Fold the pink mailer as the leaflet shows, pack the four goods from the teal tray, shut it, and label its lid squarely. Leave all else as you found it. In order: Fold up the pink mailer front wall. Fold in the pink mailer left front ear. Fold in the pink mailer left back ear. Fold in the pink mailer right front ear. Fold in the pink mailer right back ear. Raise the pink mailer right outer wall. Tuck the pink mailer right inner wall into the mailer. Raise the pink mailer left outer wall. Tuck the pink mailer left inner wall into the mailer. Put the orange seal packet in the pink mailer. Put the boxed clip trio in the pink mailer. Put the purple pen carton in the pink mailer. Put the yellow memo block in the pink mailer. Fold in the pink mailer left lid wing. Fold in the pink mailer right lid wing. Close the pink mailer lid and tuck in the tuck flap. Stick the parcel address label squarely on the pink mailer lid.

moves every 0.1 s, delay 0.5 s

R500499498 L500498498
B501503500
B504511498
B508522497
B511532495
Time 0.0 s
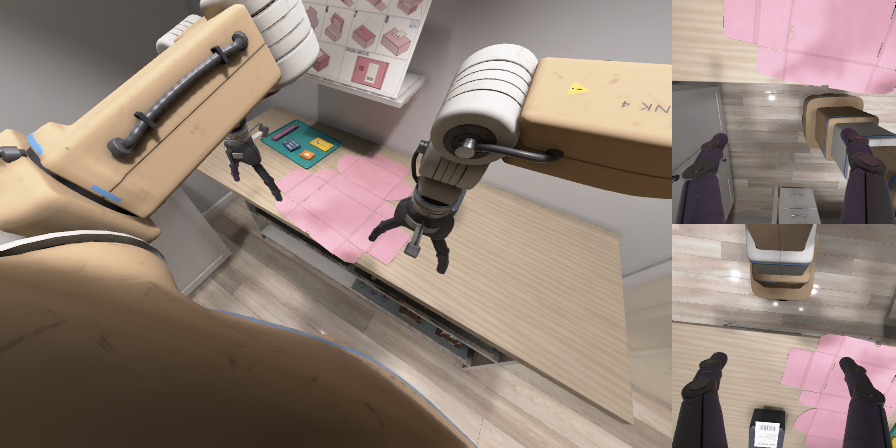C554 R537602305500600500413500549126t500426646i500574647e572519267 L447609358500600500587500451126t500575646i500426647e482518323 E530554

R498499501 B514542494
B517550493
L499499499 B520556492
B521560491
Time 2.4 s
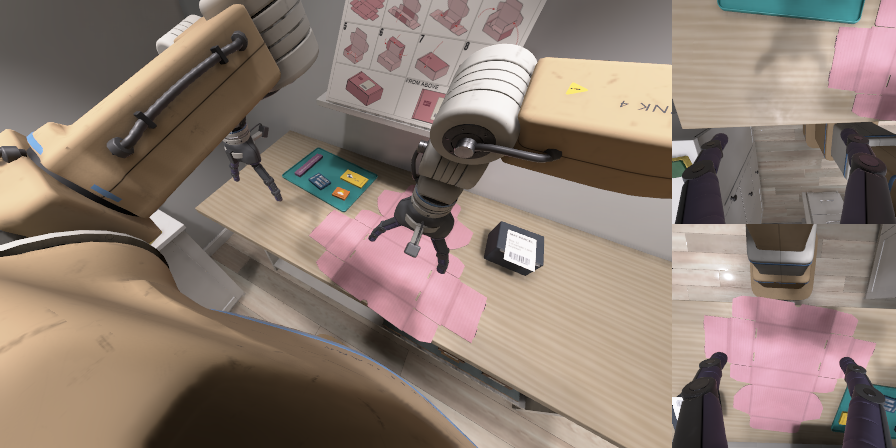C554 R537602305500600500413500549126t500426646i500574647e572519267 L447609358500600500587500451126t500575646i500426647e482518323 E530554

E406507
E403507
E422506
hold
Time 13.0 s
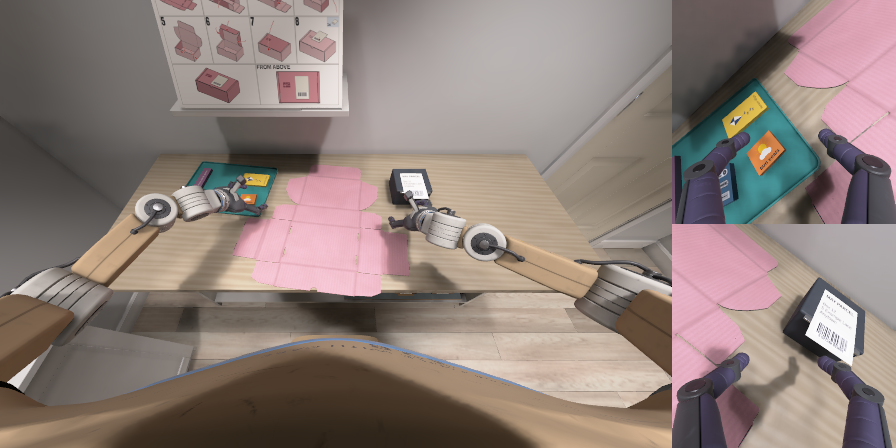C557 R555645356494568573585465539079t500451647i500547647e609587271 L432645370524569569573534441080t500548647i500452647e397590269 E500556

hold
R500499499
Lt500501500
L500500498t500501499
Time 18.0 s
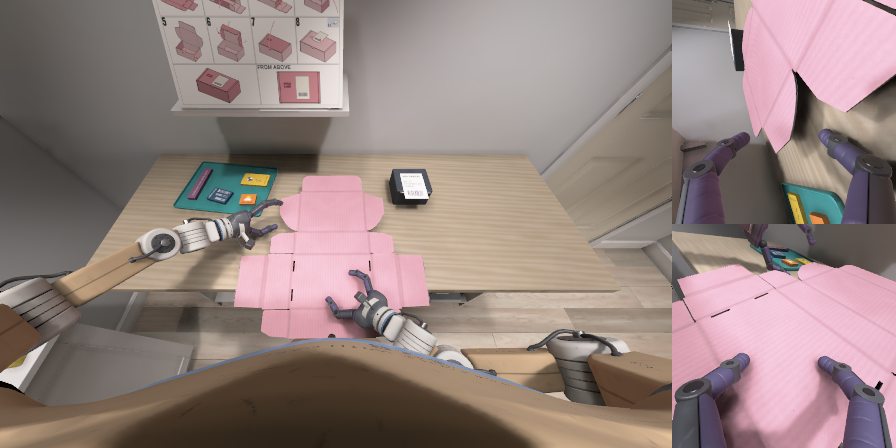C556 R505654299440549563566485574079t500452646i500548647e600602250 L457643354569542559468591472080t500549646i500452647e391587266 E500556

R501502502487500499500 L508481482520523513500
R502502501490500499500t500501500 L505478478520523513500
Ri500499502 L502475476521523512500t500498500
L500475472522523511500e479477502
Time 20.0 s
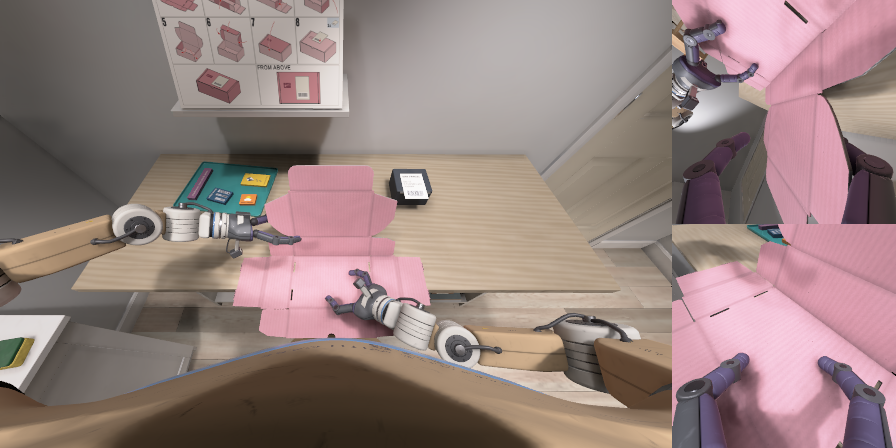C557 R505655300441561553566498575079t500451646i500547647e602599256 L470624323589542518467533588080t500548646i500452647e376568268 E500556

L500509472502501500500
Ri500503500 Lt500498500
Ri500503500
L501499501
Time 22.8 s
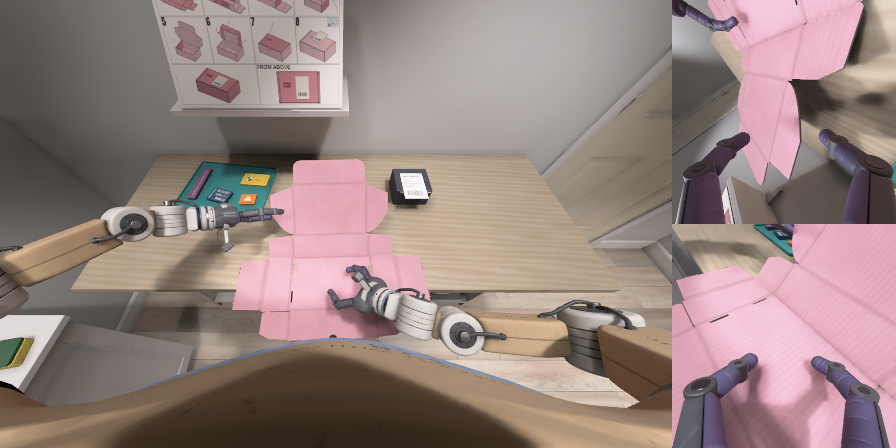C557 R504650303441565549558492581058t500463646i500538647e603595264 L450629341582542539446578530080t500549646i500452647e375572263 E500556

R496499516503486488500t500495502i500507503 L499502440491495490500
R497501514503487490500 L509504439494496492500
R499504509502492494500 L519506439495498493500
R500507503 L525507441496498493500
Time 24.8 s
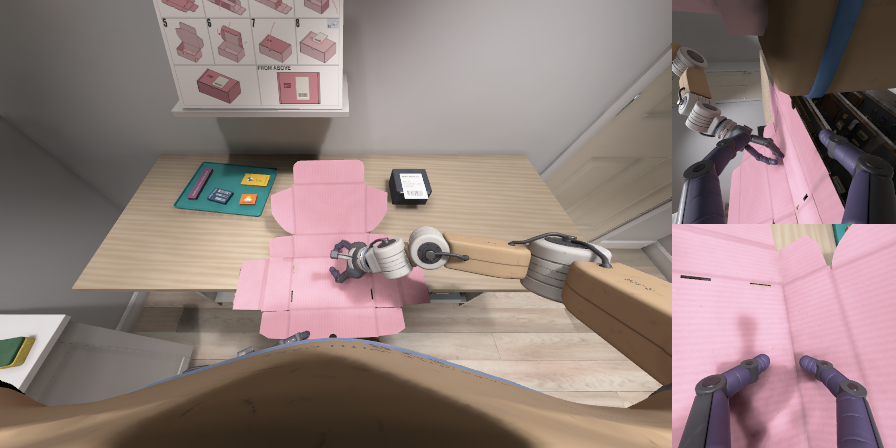C556 R500653318448579533514470594034t500475645i500526647e591585285 L483650268586525544478597488080t500549646i500452647e384592227 E500556

Rt500492502 L502475514498500504500t500496501
Rt500490503 L503478519497500506500t500495501
Rt500488503 L505482525496501508500t500494501
Rt500486504 L506486528495501510500t500493500
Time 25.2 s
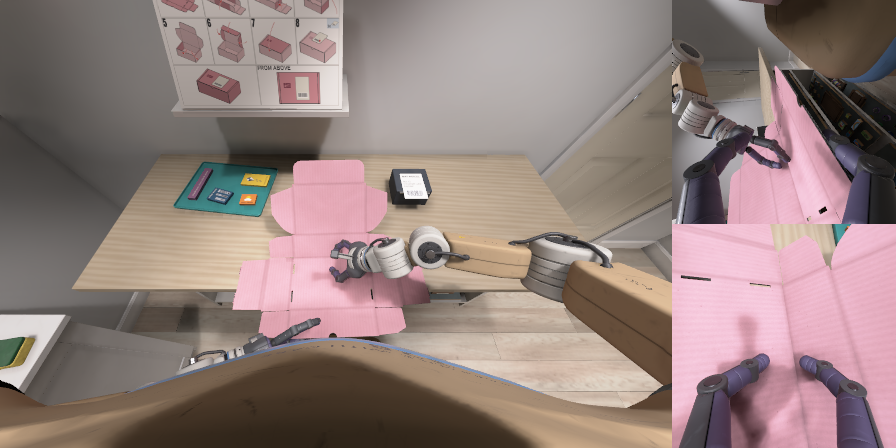C556 R500652318448579533514470594033t500476646i500526647e592585285 L486642272585530544474595486083t500552646i500452647e382590229 E500556

Rt500484504 L506491531495500512500
Rt500482505 L506496533495500513500t500492500
Rt500480505 L506501534495500513500
Rt500478505 L505505531495500512500t500492500e515499545
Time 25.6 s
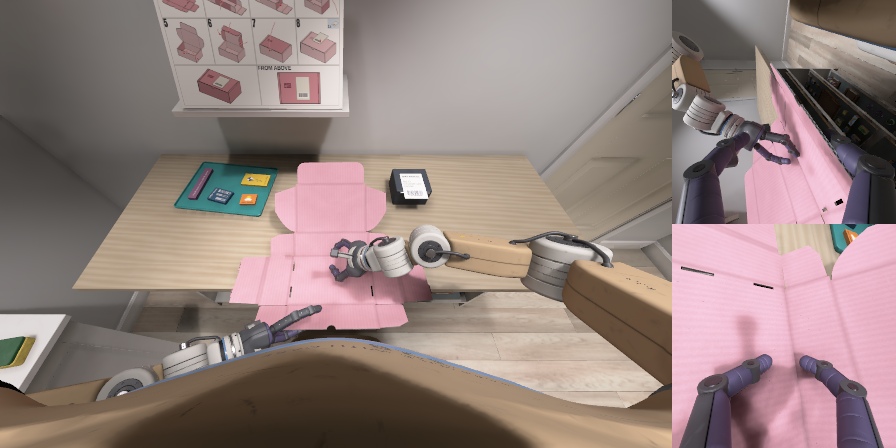C556 R499651319447578533515470594029t500480644i500526647e592585285 L487634279582539541466592481083t500552646i500452647e379587235 E500556

Rt500478504 L503504520498500508500
Rt500479503 L501500506t500493500
L499495487504501494500
Rt500480502 L497492472507501487500
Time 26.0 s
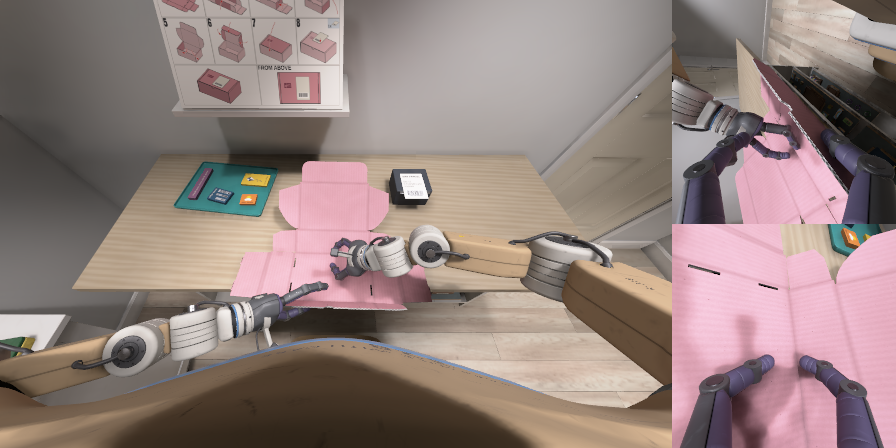C556 R500652319448578534515469594029t500480644i500526647e592585285 L489633289575555537452583474082t500551646i500452647e383588249 E500556

Rt500480502 L494496465508500485500t500498500
L494501464508499485500t500499500
L495509468508499486500t500501500
L496513472507499489500t500503500
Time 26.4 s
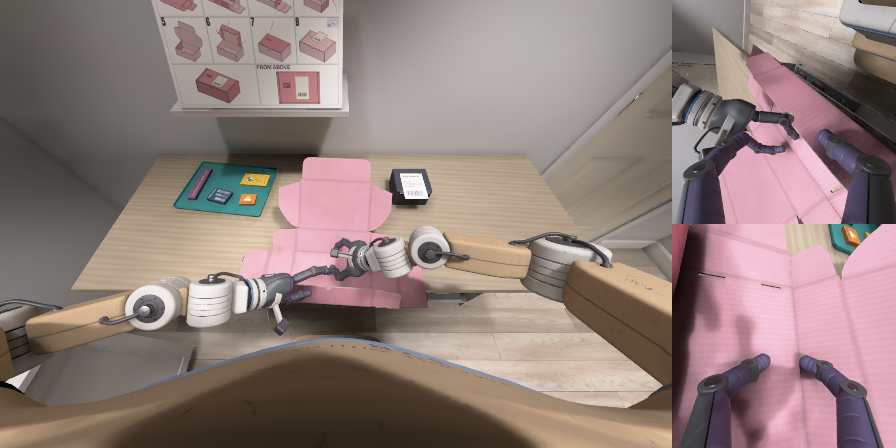C557 R500652319448578534515469594033t500476646i500526647e591585284 L489634294570562536445579471077t500546646i500452647e383588252 E500556

L498510482504500493500t500504500
Rt500483502 L500504492t500504500
L501500498
Rt500484502
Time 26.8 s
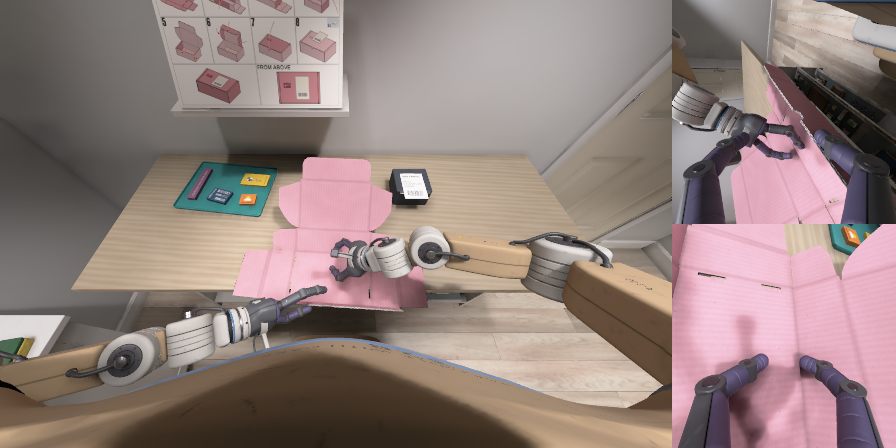C556 R500652319448578534515469594036t500473646i500526647e592585284 L487633279582539542466592481075t500544646i500452647e379587235 E500556

hold
Rt500485502
hold
Rt500486502 L501500499
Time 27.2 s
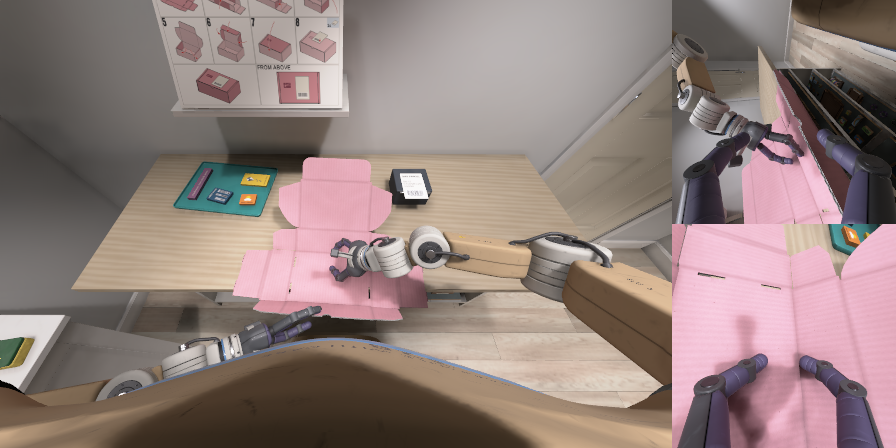C556 R500652319448578534515469594036t500473646i500526647e592585284 L486636275584532543471595485079t500548646i500452647e379588231 E500556

Rt500486503
hold
Rt500486503
Rt500486503 L501499499
L493502502500504501500t500488500i500511500
Rt500487503 L479507506500511502500
L467510510500516503500t500489500i500511500
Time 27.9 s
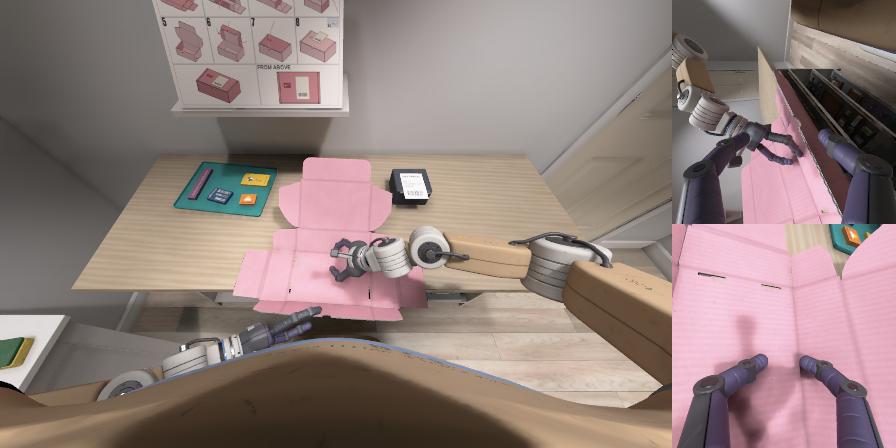C556 R500652319448578534515469594035t500474645i500526647e592585284 L487636275584533543471595485080t500548646i500452647e379588231 E500556

L463511511499518504500t500498500i500504500
L463511511499519504500t500490498i500516497
L465511510499518503500t500497499i500506499
L464511511499518503500t500487498i500517496
L464511511499519504500t500502501i500496501
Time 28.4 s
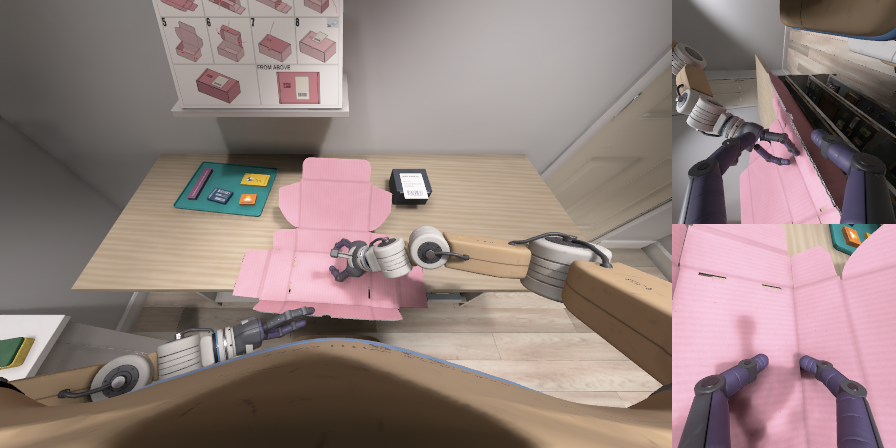C556 R500652319448578534515469594035t500474646i500526647e592585284 L479639277588535531467594489059t500537646i500462647e374582237 E500556

Rt500487502 L474504513499514503500
L490494518500507502500i500491502
L504488520
Rt500488503 L511486521t500501500
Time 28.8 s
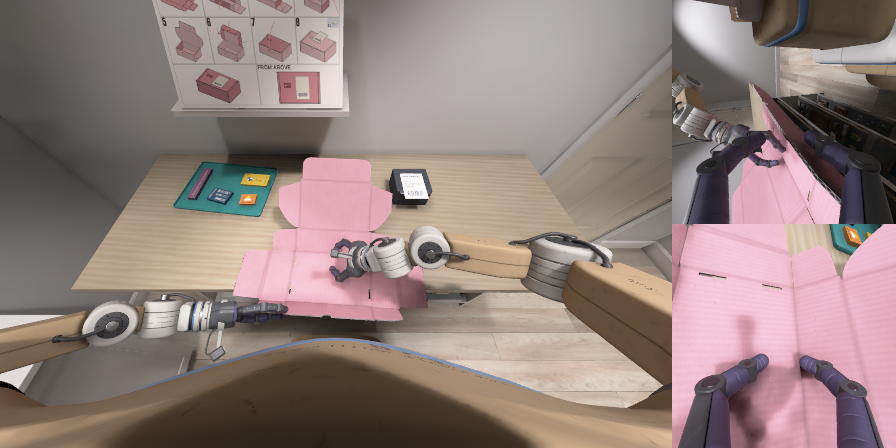C557 R500652319448579534515469594035t500474646i500526647e592585284 L463645281592539507461592497041t500530645i500473645e371575247 E500556

L516487520
L520490517
L524492513
L526495508
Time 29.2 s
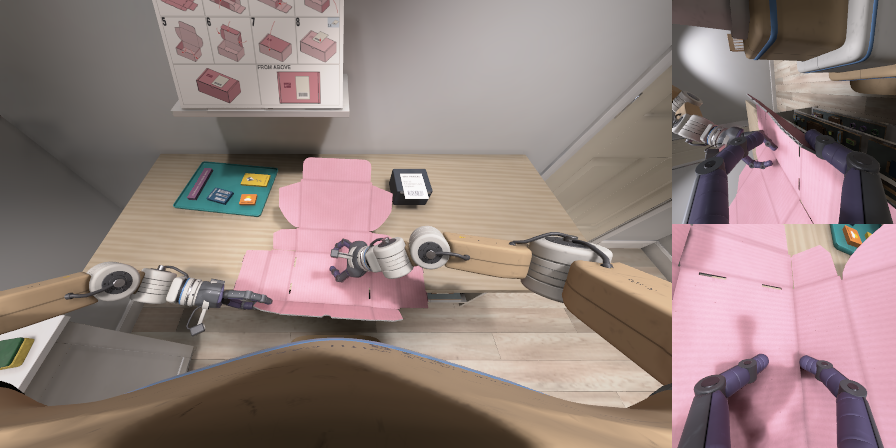C557 R500652319448579534515469594035t500474645i500526647e592585284 L457643289591542495458591502049t500533646i500468646e373573255 E500556

L527498503e511507511
L528502499
L526505494
L524509487
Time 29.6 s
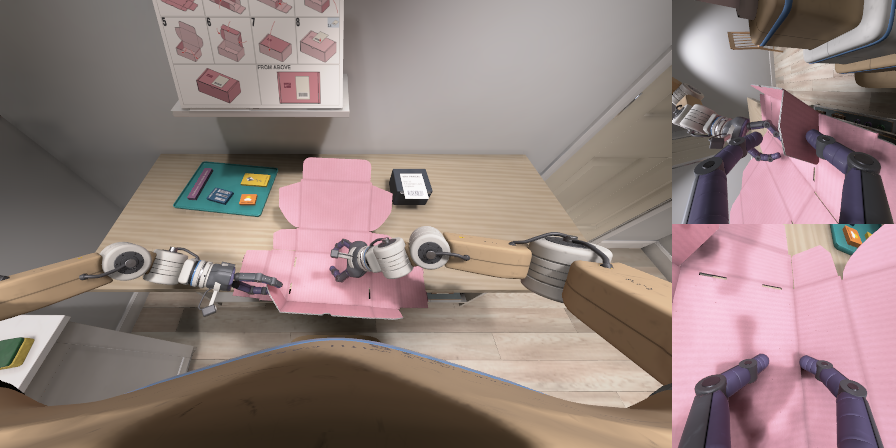C557 R500652319448579534515469594034t500475645i500526647e592585284 L465640296590542495458591502050t500534646i500467646e376575260 E500556

L517507488
L509503492
L495496501
L479488509
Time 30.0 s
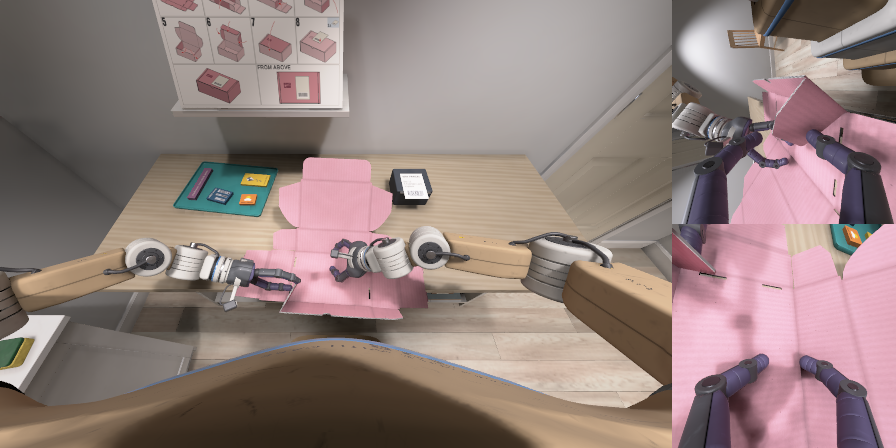C557 R500652318448579534515469594035t500475646i500526647e592585284 L476641295590542495458591502050t500534646i500467646e381579263 E500556

L466486510t500500501
Rt500488502 L460490505
L459496510502500499500
L460500525507499499500t500500499
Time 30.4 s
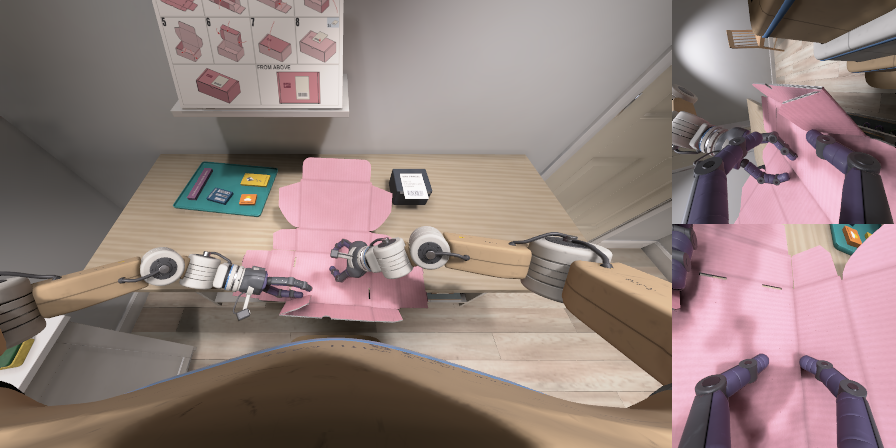C557 R500652319448578534515469594034t500475646i500526647e592585284 L477642294590542495458591502050t500533646i500467646e382581263 E500556

L465503540510497500500t500500499
Rt500488503 L470505547511496501500
L480508550510496501500
L491510553509496501500
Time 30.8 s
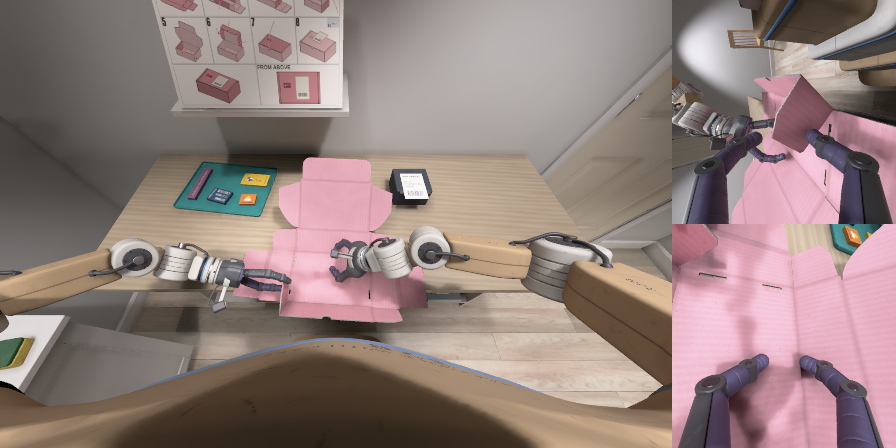C557 R500652319448579534515469594034t500475645i500526647e592585284 L460639299591542496458591504050t500534647i500467646e375573261 E500556

L500511554509496501500
L506512553509495502500
L516510539507496502500
L531505515
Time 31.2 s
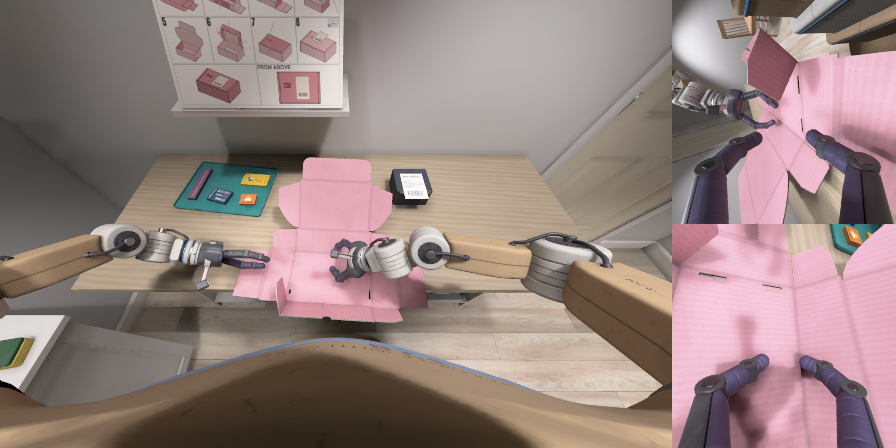C557 R500652318448579534515469594034t500475645i500526647e592585284 L448642320591542507458589516050t500534646i500467646e379573268 E500556

L531497495501501501500
L516486483500505500500
L504481478500509500500
L503483475500511500500
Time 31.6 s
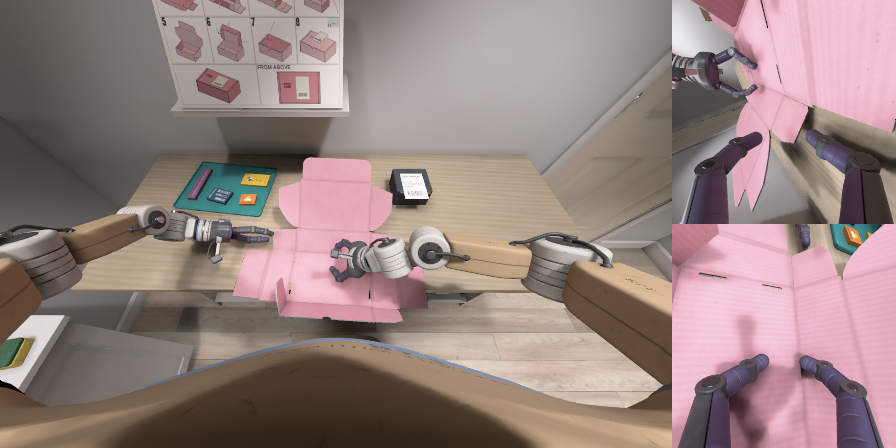C557 R500652318448579533515470594034t500475645i500526647e592585284 L452647338589542516456587523050t500534646i500467646e394576281 E500556

L509487473500511500500
L515490473500512500500
L520493478500510500500
L526495484
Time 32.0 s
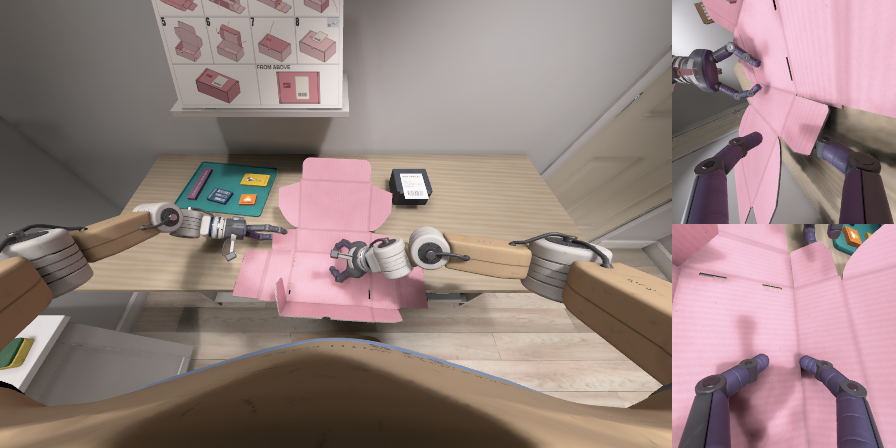C557 R500652318448579534515469594034t500475645i500526647e592585284 L459643333590542510457586526050t500534646i500467646e391575279 E500556

L529499489t500499500
L530502495
L529507501t500499501
L527511506
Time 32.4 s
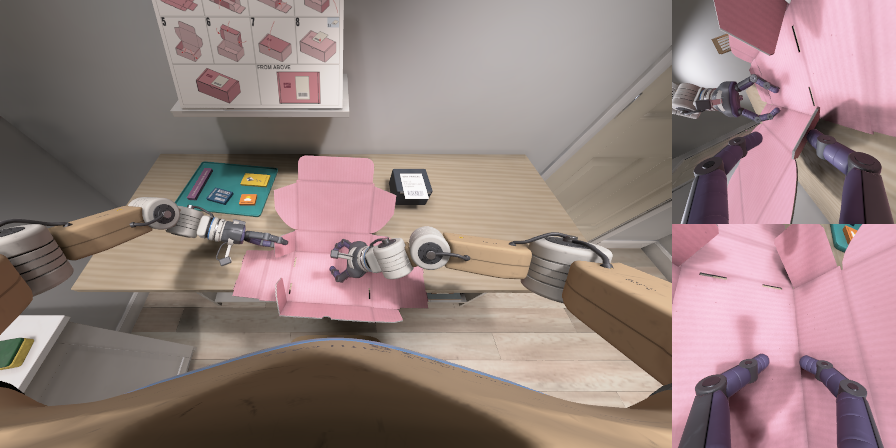C557 R500652318448579534515469594034t500475645i500526647e592585284 L464639323591542496461586533050t500534646i500467646e389573279 E500556

L520509507
L510504504
L495496499
L478487494
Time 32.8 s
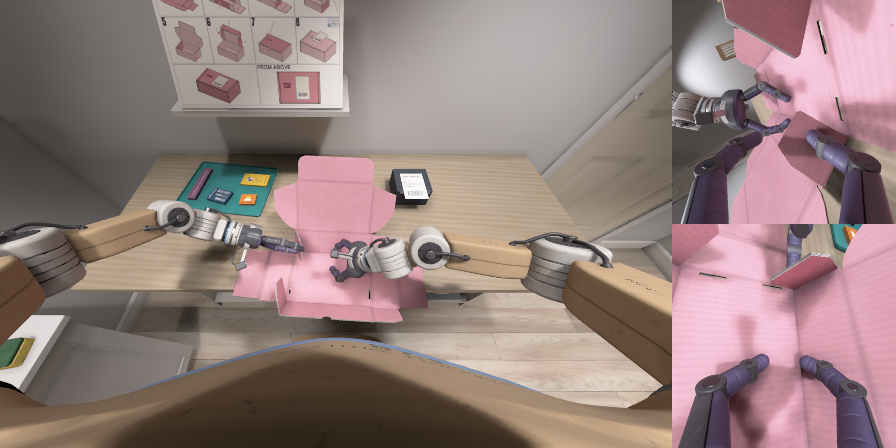C557 R500652318448579534515469594034t500475645i500526647e592585284 L477641321591542494462586533049t500533646i500467646e394576280 E500556

L465484495t500501500
L460490500
L469496503
Rt500487502 L485498502
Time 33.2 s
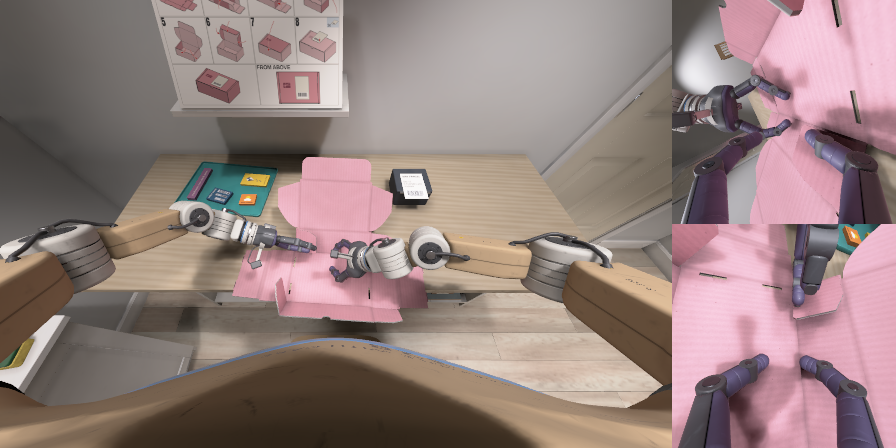C557 R500652318448578534515469594034t500475646i500526647e591585284 L478642322591542495462586533049t500532647i500467646e398578282 E500556

hold
hold
hold
hold
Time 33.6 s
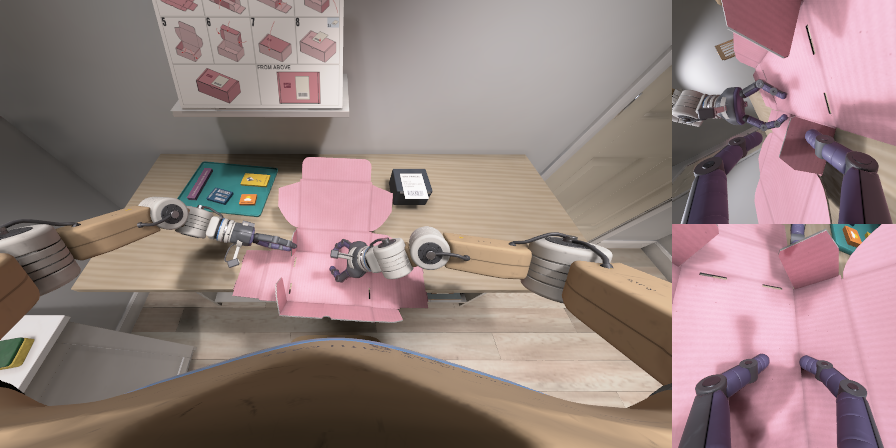C557 R500652318448579534515469594034t500475646i500526647e592585284 L464638323591542495462586533049t500533647i500467646e390573280 E500556

R502505493t500488503
R501505489
R501505487
R502504488 L501498498
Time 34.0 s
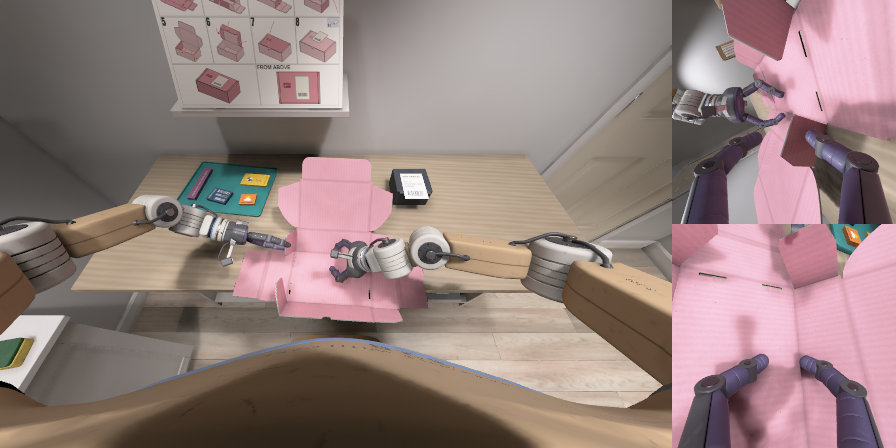C557 R500652318448579534515469594035t500474645i500526647e592585284 L464638323591542495462586533050t500533647i500467646e390573280 E500556

R502504491t500486503
hold
hold
R502490495t500478501i500507500 L495488493488490503500t500511499i500489500e482495488
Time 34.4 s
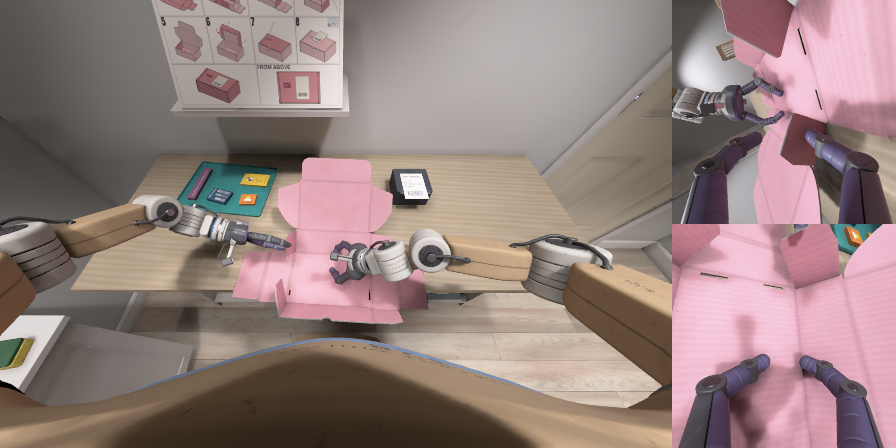C557 R500652316448578534515469594033t500476645i500526647e592586283 L464638323591542495462586533050t500533647i500467646e390573280 E500556

R504475495t500476501 L490478487475481506500t500523499i500477500
R511463495500503503500t500489500 L488473483471477507500t500533499i500467500
R522460493500505506500t500506499e530486497 L490475482470476508500t500531500i500471500
R531465489502501507500t500512499e541484489 L496479481471477507500i500480500
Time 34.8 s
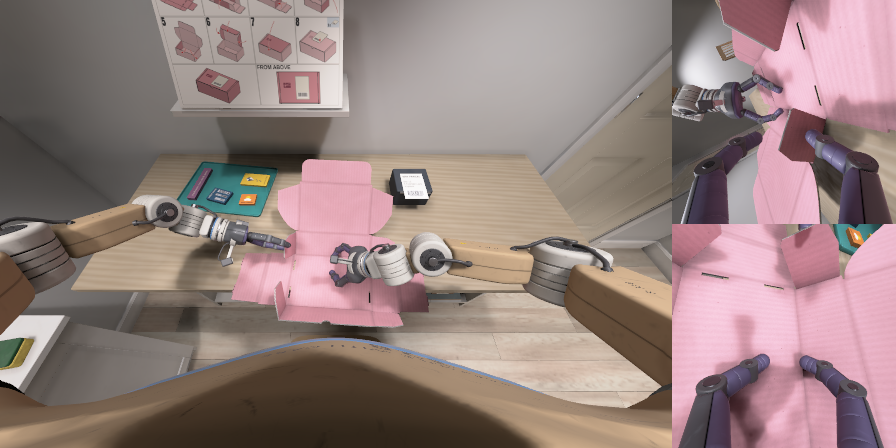C557 R500652314448579534514469594036t500474646i500526647e592586282 L464638322590542495461587530050t500534647i500467646e390572280 E500556

R535472487506494507500 L503483480471477505500t500507500i500489499
R539480484512484506500t500505500 L509488476470476504500t500502500
R542488481517477504500 L515493472470475503500
R543491480519473504500 L520497469471475502500
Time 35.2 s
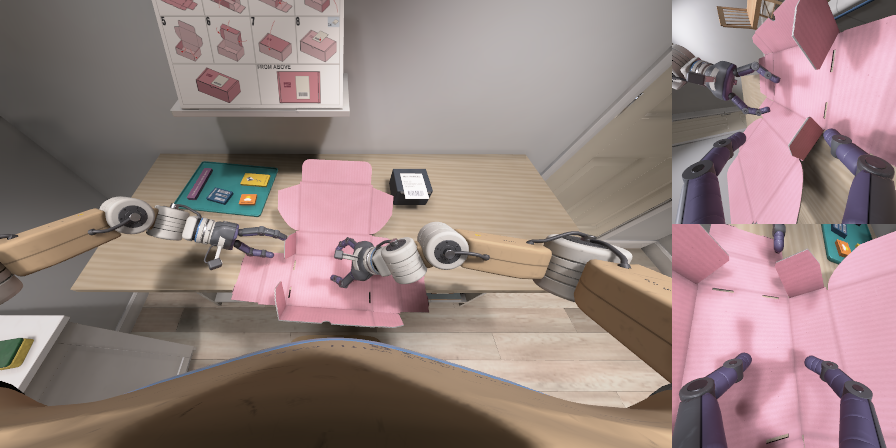C557 R506637312446576536520470593057t500459647i500532647e600582283 L459628316585553506450583477120t500570646i500433647e376568267 E500556

R544491481520472504500 L522499468471474502500
R543491482520473504500 L523500469472474502500
R540493481520474504500 L523500470472475502500
R528503474521475503500 L522500469471475502500e512511511
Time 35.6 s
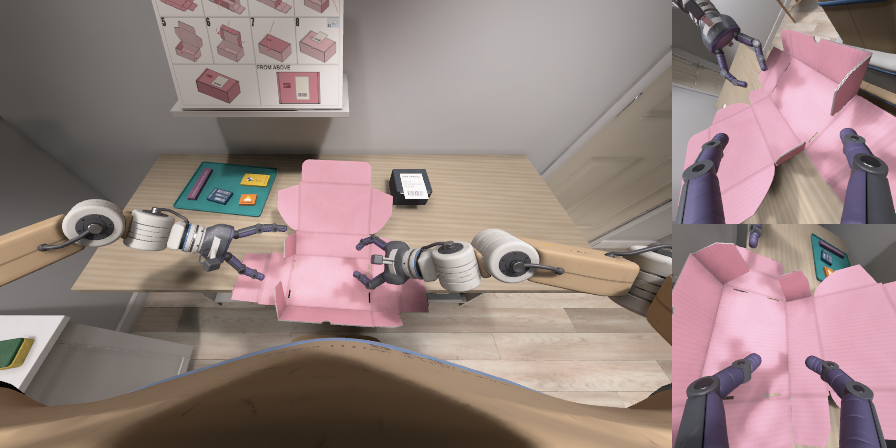C557 R522630305432565533499454589050t500466646i500533647e622575270 L463625306579561510463560429126t500575646i500426647e371567260 E500556

R515513468523477502500 L522502471473477503500e515512516
R508519465524479501500 L521513481481484502500
R508520464525480501500 L521525492489491501500
R508520464525480502500 L521531496493494501500
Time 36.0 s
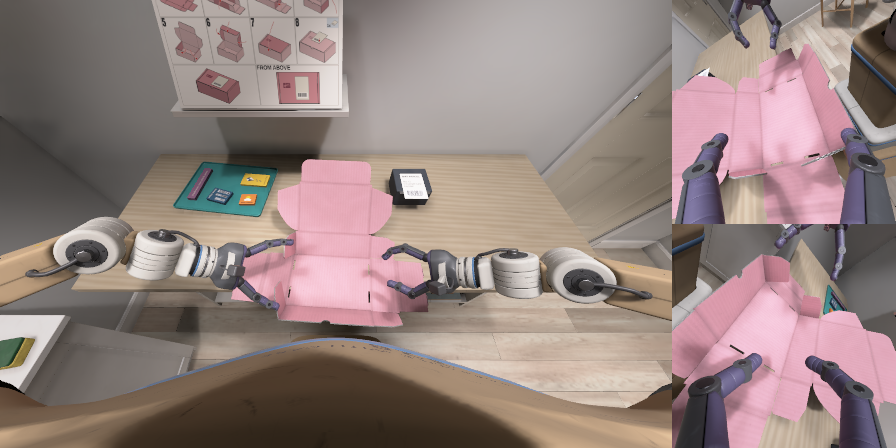C557 R538627299419554522473432569050t500466646i500533647e636562255 L471625295573567512491527404126t500575646i500426647e373571259 E500556

R508519466523481502500 L521531497494495501500
R505512478514487501500 L521531497495496501500
L519530498495496500500
R499499499501499499500 L514526498496496500500
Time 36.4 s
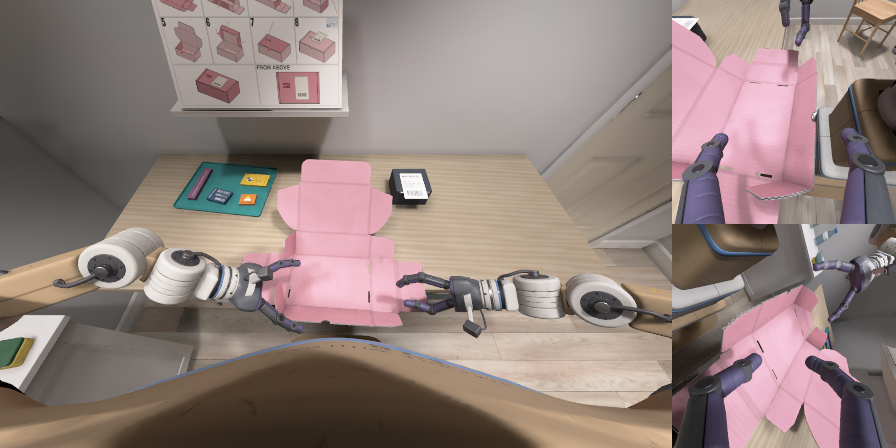C557 R543635282412545511458412524050t500466646i500533647e638562250 L482633286568573509516497401126t500575646i500426647e380578264 E500556

L509520498497496500500
L504516499498497500500
L502514499498497500500
L504506501497491499500
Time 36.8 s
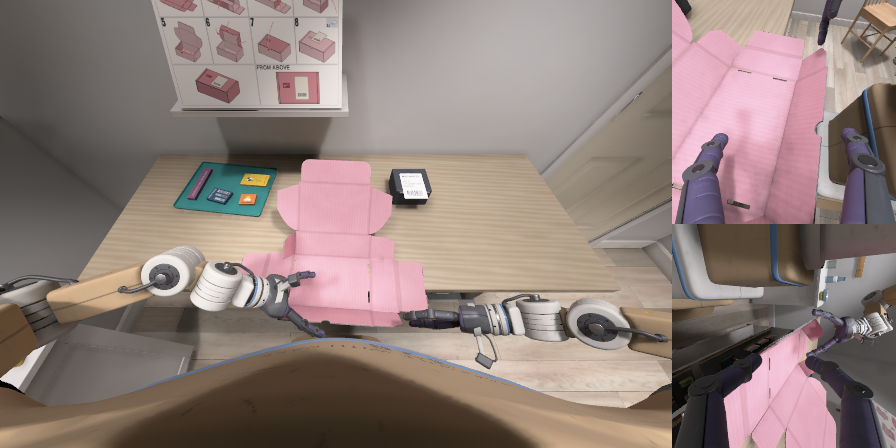C557 R545639275409542506458409503050t500466646i500533647e637564248 L490645286567574507522490403126t500575646i500426647e390588264 E500556

L507503502494485499500
L508502503492482499500i500501501
L508502504491481498500e508508493
L507503504490481498500i500501501
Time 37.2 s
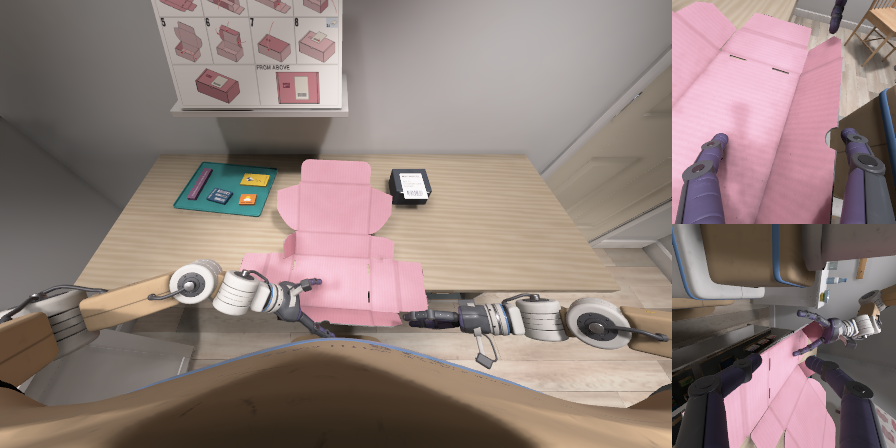C556 R545639275410543506457410502050t500466646i500533647e637564249 L494652286567574509528486405126t500575646i500425646e394592262 E500556

L506503505490481497500
L506504505490481497500t500499500
L505505505490482497500i500501500
L502506502492488498500
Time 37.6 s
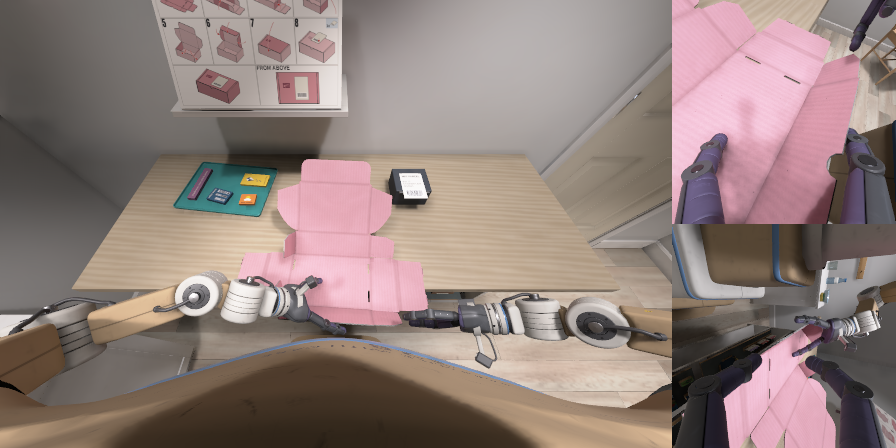C556 R545639275410543506457410502050t500466646i500533647e637564249 L498651289565573521550480416126t500575646i500426647e397596258 E500556

hold
hold
hold
hold
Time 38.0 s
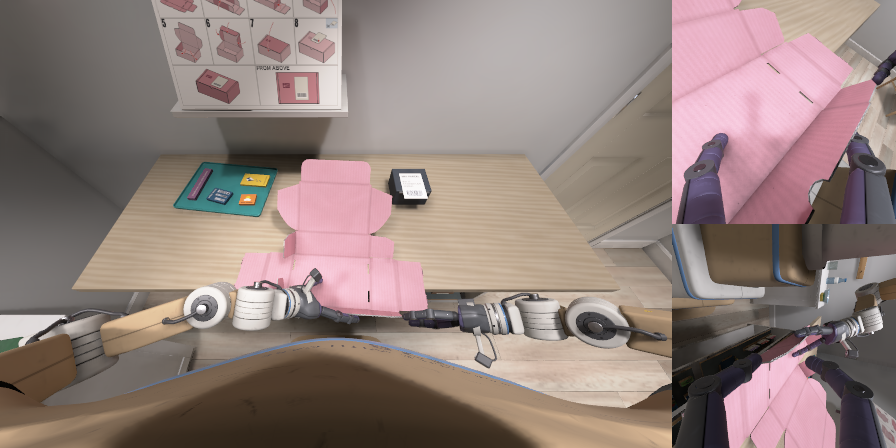C556 R545640275410543506457410502050t500466646i500533647e637564249 L501650292560574531568472433126t500575646i500426647e401600255 E500556

Lt500498500
R498499499
Lt500498501
Lt500499501
hold
Li500500501
R497499499
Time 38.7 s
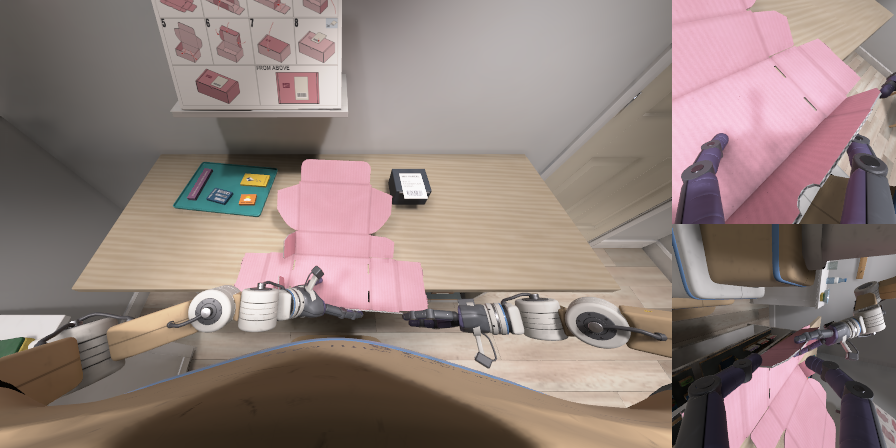C556 R545639275410543506457410502050t500466646i500533647e637564249 L501650292559574531569473433126t500575646i500426646e402601254 E500556

R489504502
R480508505
R476510506
R478509507e488515514
R486503514
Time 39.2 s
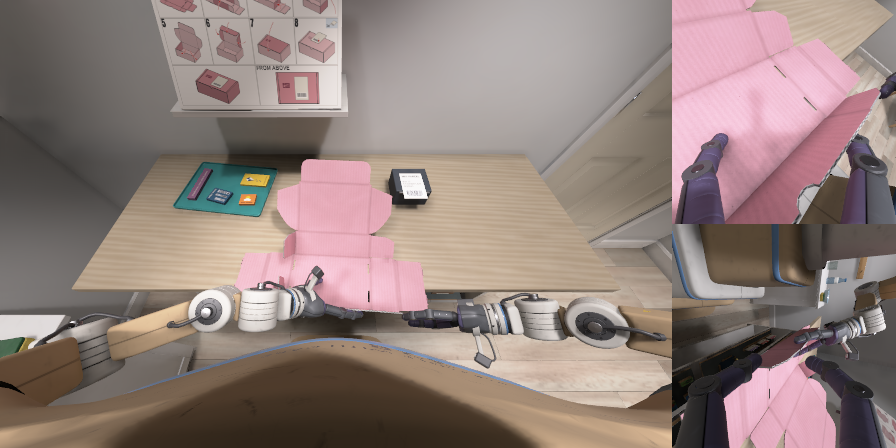C556 R544640275410543506457410502050t500466646i500533647e637564249 L501650292559574531569473433126t500574646i500426647e402601254 E500556

R493497522 Li500499499
R495495525
R492496525
R486497523
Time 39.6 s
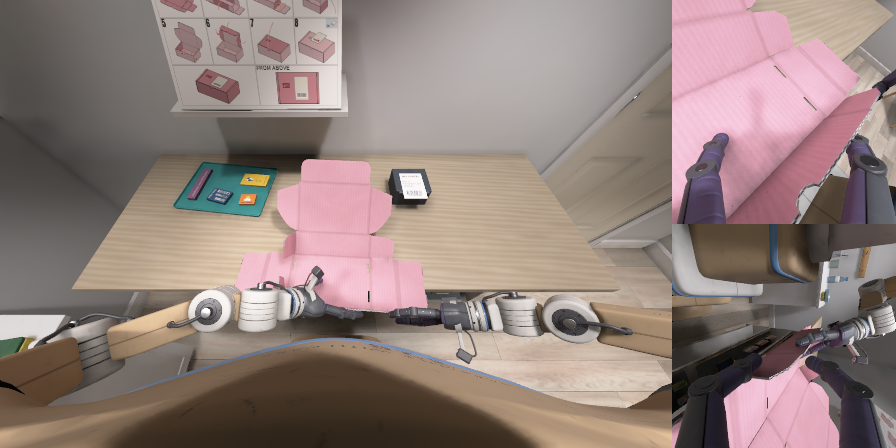C556 R536644278410542506458409502050t500466646i500533647e632571254 L501649292559574531569473433126t500575646i500426647e402601254 E500556

R481498520
R477500514
R474500510
R473501504
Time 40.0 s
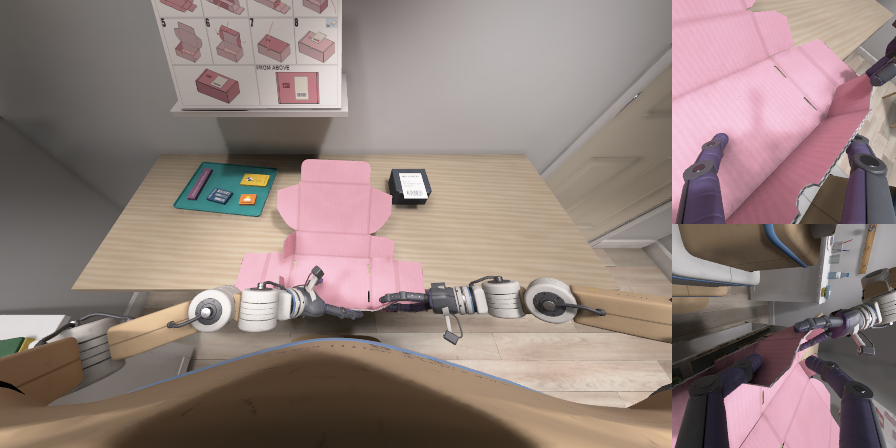C556 R532643289410543505458409502050t500466646i500533647e629573259 L501650292559574531569473434126t500574646i500426647e402601254 E500556

R472502497
R473504490t500500499
R477504487
R486502490
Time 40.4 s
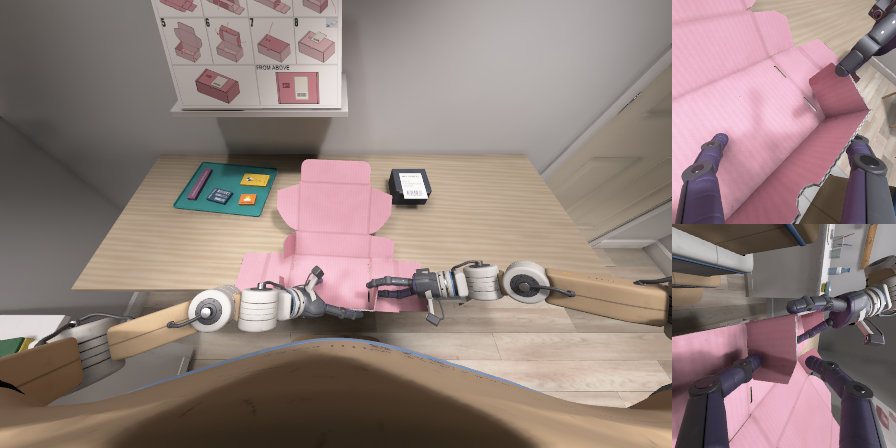C556 R524643295410543505457410502050t500466646i500533647e623577265 L501649292559574531569472434126t500574646i500426647e402601254 E500556

R497499496
R514494505
R529490512t500501501
R537491507
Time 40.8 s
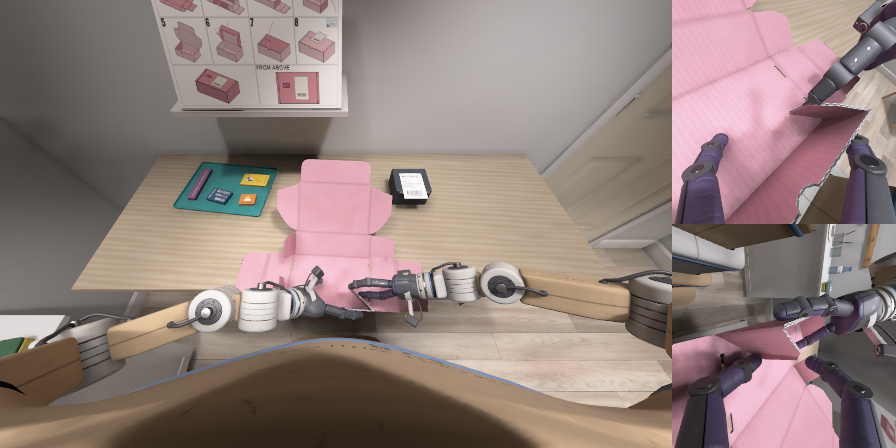C556 R513645292410543506457410502050t500466646i500533647e617582266 L501649292559574531569472433126t500574646i500426647e403601254 E500556

R540494501 Li500499500
R544494509505501500500
R543494522510502499500t500499500e515481494
R539497534511503498500
